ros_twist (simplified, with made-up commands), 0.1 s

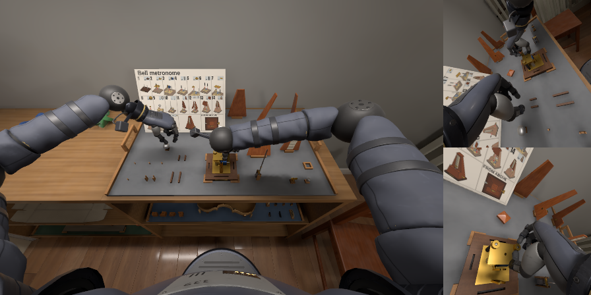R 521 -27 900, 0 0 -100, 93 -38 0, 9, tips 18 30 107, 18 64 107, 6 43 74, -10 40 66, -22 39 60. L 533 203 967, 0 0 -100, -26 96 0, 7, tips 15 -31 124, 15 -63 125, 6 -44 74, -10 -40 66, -21 -39 60. Base. Head 0 50. Camera 127 0 1410, 64 0 -77, 0 -100 0

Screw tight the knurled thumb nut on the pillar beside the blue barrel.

right_twist: {linear: {x: 0.005, y: 0.005, z: 0.002}, angular: {x: -0.01, y: 0.01, z: 1.86}}
right_gripper: {position: 0.008}
right_thumb: {thumb_x: 0.000, thumb_y: 0.000, thumb_z: 0.000}
right_index: {index_x: 0.000, index_y: 0.000, index_z: 0.000}
right_middle: {middle_x: 0.000, middle_y: 0.000, middle_z: 0.000}
right_ring: {ring_x: 0.000, ring_y: 0.000, ring_z: 0.000}
right_little: {little_x: 0.000, little_y: 0.000, little_z: 0.000}
left_twist: {linear: {x: 0.000, y: 0.000, z: 0.000}, angular: {x: 0.00, y: 0.00, z: 0.00}}
left_gripper: {position: 0.007}
left_thumb: {thumb_x: 0.000, thumb_y: 0.000, thumb_z: 0.000}
left_index: {index_x: 0.000, index_y: 0.000, index_z: 0.000}
left_middle: {middle_x: 0.000, middle_y: 0.000, middle_z: 0.000}
left_ring: {ring_x: 0.000, ring_y: 0.000, ring_z: 0.000}
left_little: {little_x: 0.000, little_y: 0.000, little_z: 0.000}
cmd_vel: {linear: {x: 0.000, y: 0.000}, angular: {z: 0.00}}
head: {pan: 0.00, tilt: 0.00}
